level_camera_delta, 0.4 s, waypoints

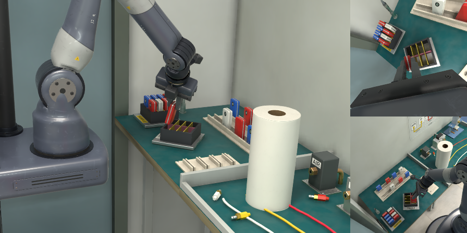R 17 551 1629, -3 82 57, 91 26 -32, 15. Base. Camera 677, 1 34 94, 100 -3 0

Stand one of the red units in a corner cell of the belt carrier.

R499509502500501501496 B500500500
